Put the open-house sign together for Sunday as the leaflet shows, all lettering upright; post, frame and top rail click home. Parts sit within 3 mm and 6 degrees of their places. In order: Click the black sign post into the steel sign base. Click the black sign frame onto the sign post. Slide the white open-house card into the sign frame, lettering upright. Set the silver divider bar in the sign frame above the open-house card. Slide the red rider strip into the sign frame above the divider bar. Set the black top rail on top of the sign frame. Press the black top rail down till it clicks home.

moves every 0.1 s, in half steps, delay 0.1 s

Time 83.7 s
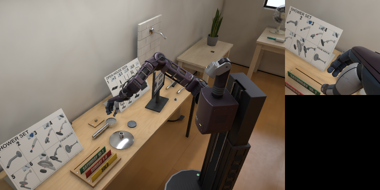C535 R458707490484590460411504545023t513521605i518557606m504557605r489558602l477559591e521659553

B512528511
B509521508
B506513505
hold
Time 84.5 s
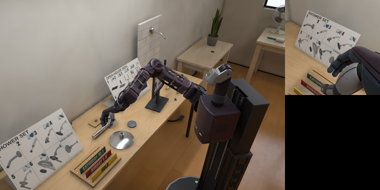C535 R455707474485590459410504542023t513521605i518557606m504557605r489558602l477559591e517659540

hold
hold
hold
R498518498500502500500
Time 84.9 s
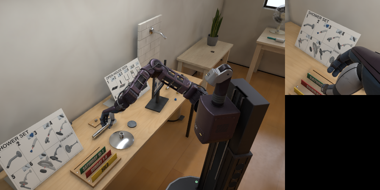C535 R455707473485590460410504542023t513521605i518557606m504557605r489558602l477559591e517659540

R492542497498504500500
R486568498496504499500
R482588500496506501500
R478600499496508501500e476548483
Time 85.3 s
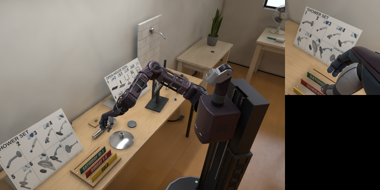C535 R453718473485590458411505545023t513521605i518557606m504557605r489558602l477559591e513667539

R478602497496508499500e477550477
R480602497496508499500
R480604499496510501500
R478602499496508501500
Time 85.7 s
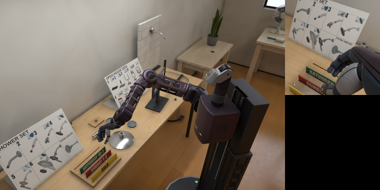C535 R447741473482588456414507550023t513521605i518557606m504557605r489558602l477559591e508680534

R478602499496508501500e486586486
R478596499496508501500e490584483
R482588500496508501500e493568475
R488568498
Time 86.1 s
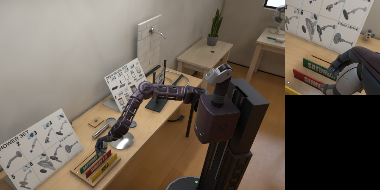C535 R441765473479587454417509555023t513521605i518557606m504557605r489558602l477559591e506696530

R494542499498504502500
R500520500
R502504498500500500500
hold
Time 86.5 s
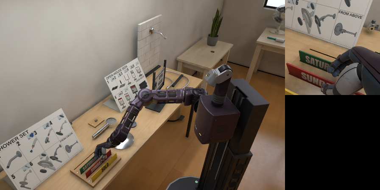C535 R440771473478586454418509556023t513521605i518557606m504557605r489558602l477559591e506701528

hold
R500514498t500501500i500498500r500498500l500499500
R498530498t500506499i500496499m500499500r500496500l500497500
R498532498t500504500i500497500m500496500
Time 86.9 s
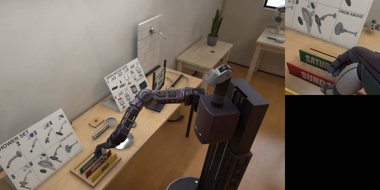C535 R440774472479586454418510556022t513522605i518556606m504557605r489557602l477559591e506704527

R500528500t500504499i500497499m500499500
R502516498t500500501i500499500m500498500
Rt500504499i500498499
Rt501508498i500496499m500499500
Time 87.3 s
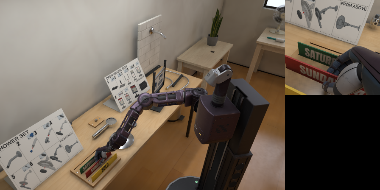C535 R440779472478586454418509556015t513526604i518553605m504554605r489554602l477556591e506707526

Rt500504500i500497500m499496500r500495500l500495500
Ri500498501
Rt499500501i500498501m500496500r500495500l500495500
Rt499503500i500496500m500495500r500494500l500495500
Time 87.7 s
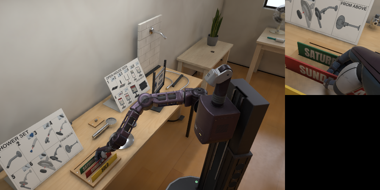C535 R440779472478586454418510556007t513530604i518549605m503550605r489549602l477551592e506707526

Ri500495500r500495500l500495500
Rt500504500i500495500m500495500r500494500l500495500
Rt500499500i500495500m500495500r501499499l500496500
Rt500501500i500498500m501500500r501498499l500495500
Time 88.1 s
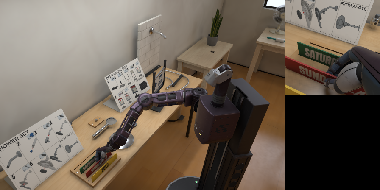C535 R440779472478586454418509556001t512532605i518545606m503546605r489545603l477546592e506707526

Rt501507497i500498498m500500499r501498499
Rt502514495i499497498m500500499r500499499
Rt502516494i499496497m500498498r500498499
Rt502514495
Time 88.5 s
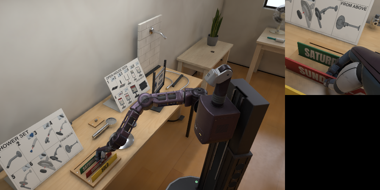C535 R440779472479586454418509556000t512533604i517544605m503545605r489545602l476544592e506707526

Ri500495498r500498499l501498499
Rt501512495
hold
R502494498
R502480498m500498500
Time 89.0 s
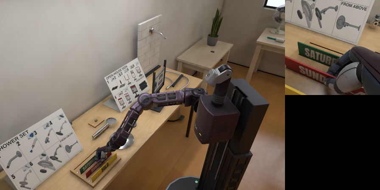C535 R440778472479586454418509556000t512533604i518544605m503545604r489545602l476544592e506707526

R504462499e497468506
R510438497500498500500t501512496
R517420494502494500500
R521408495502492502500
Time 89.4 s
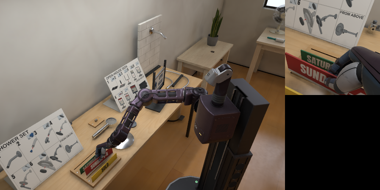C535 R442766472479586454416509554000t513534604i518545605m503545605r489544601l477542591e506697530

R521404493500490502500i499492497m500498499e504434527
R523402493502490500500e509430523
R523402491502490500500e511436522
R523402491502490502500e513442522
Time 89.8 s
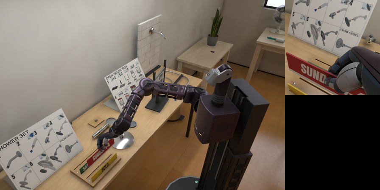C535 R446745471481586453413507548000t513534604i517545605m503545605r489544601l477542591e507683535

R523402491502490502500e515444520
R523402493502490500500e518444517
R523406493500490500500e520448517
R523408491500490502500e520454515
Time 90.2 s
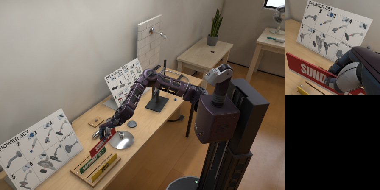C535 R451724469484586452409506541000t513534604i517545605m503545605r489544601l477542591e511671540

R521420493502492502500e519460511
R515440494502494502500
R511460495500496500500
R506480497500498500500
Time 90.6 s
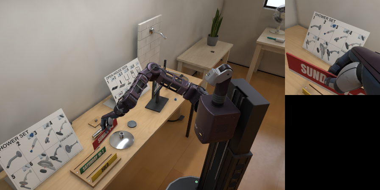C535 R454711468485587452407504537000t513534604i517545605m503545605r489544601l477542591e514665541

R502492498t500511496m500497499r500500501l499500500
hold
hold
Rr500498499
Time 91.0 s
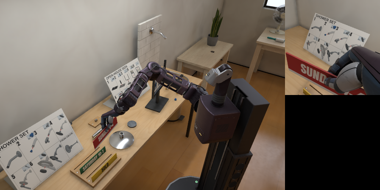C535 R454710468485587452407504537000t512534604i517545605m503544605r489544602l476542591e514664541

B498496498
B495489495
B492482491
B488475487
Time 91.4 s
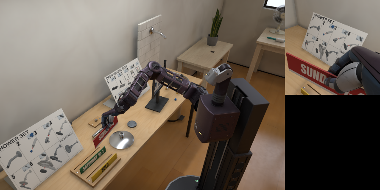C535 R455710475484587453408504538000t512534604i517545605m503544605r489543602l476542591e516664547

B485468483
B482461480
B479456477
B476451475
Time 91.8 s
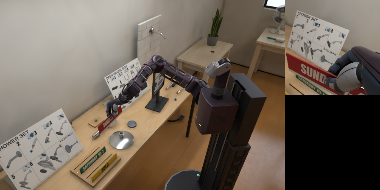C535 R459710502482587454410504544000t512534604i517545605m503544605r489543602l476542591e525664571

B474447473
B472443470
B471440469
B470439468
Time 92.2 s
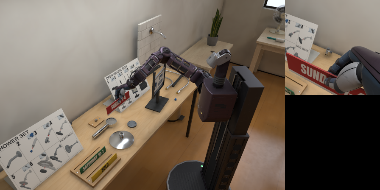C535 R468710542477587455414504552000t512534604i517545605m503544605r489543602l476542591e539664604

B469438468
Rt499511496m501498498l501500500 B469437468
B469438468
B470440468
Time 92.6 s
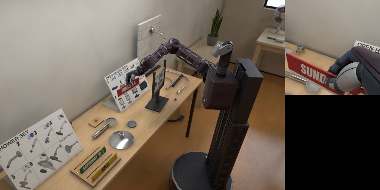C535 R483710585473587458420504560000t512533604i517545605m504544604r489543602l477542591e560664640

B472443470
B474445472
B476450475
B478455477
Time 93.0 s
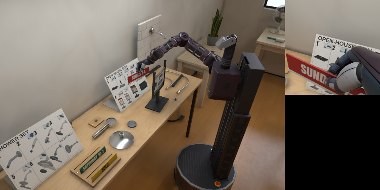C535 R499710622470587460425504566000t512533604i517545605m504545604r489543602l477542591e580664669

B481461480
B485467483
B488474486
B491481490
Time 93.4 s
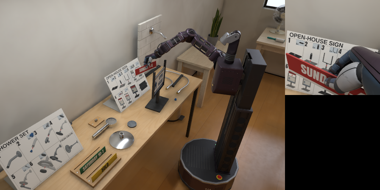C535 R510710644467586462429504570000t512533604i517545605m504545604r489543602l477542591e594664686

B494488494
hold
hold
hold
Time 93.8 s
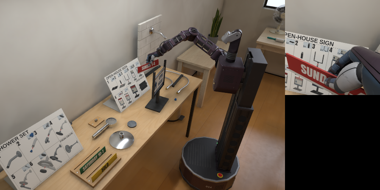C535 R513710647467587462430504571000t512533604i517545605m504545604r489543602l477542591e597664690

hold
hold
hold
hold
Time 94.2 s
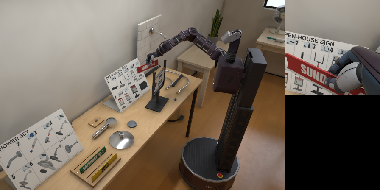C535 R513710648467587462430504571000t512533604i517545605m504545604r489543602l477542591e597664690

hold
R505478497
R509456493502496500500
R527442479503484505500
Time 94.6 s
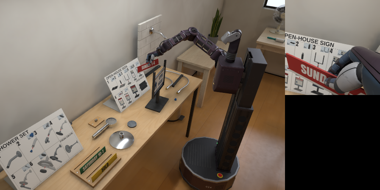C535 R513706647468587462429504570000t512533604i517545605m504545604r489543602l477542591e598662690

R545440464505474507500
R557442455507468507500
R561448452509466505500e535470513
R561454454509466505500e533472511
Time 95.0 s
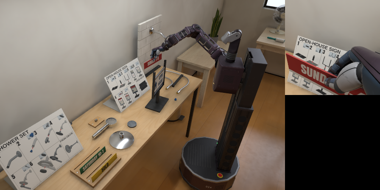C535 R526692638473588460414496550000t512533604i517545605m504545604r489543602l477542591e605657693

R555460455507468507500e529480512
R541474467505476505500
R525490479504486503500
R512498489502492500500
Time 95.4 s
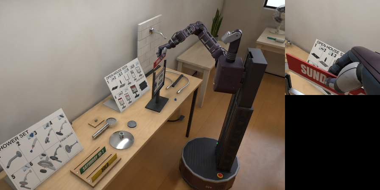C535 R534688632476588460407491536000t512533604i517545605m504545604r489543602l477542591e609654695

hold
hold
hold
hold
R501512496498502500500m500499500
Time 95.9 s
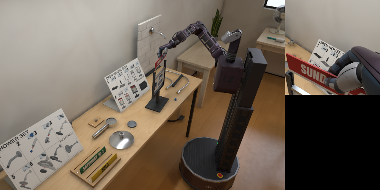C535 R534688632477588459407491535000t512533604i517545605m504545604r489543602l477542591e609654695

R499524496496502499500
R499526494
R499522492
R499518494500500502500
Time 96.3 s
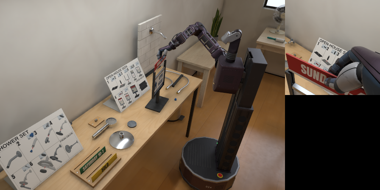C535 R534692631476588458407492536000t512534604i517545605m504545605r489543602l477542591e608656696

R501518496498500502500
R503512496
hold
hold
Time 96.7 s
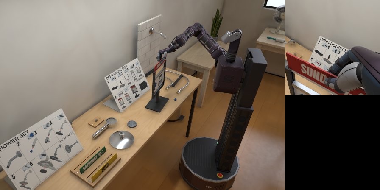C535 R534695631476587457407492536000t512534604i517545605m504545605r489543602l477542591e607657696

R501500496
R501502496
R501516496
R501532496
R498544498
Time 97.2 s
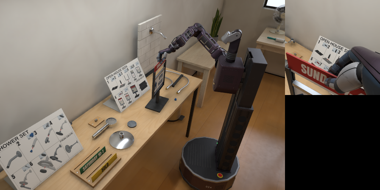C535 R534698631476587457407492536000t512534604i517545605m504545605r489543602l477542591e606659697

R498548498e492516503
R501536496
R503520496
hold
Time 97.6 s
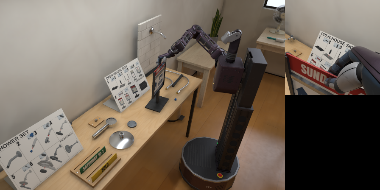C535 R534706631476587457407492536000t512534604i517545605m504545605r489543602l477542591e605662697

R501502496t501511496m500498499r501499500
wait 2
Rt501508497i500494498
Rt500503499i500498499m500499500r499500500
Rt500499500i500501500m500501500r500501500l500501500
Rt500497500i500503500m500504500r500504500l500504500
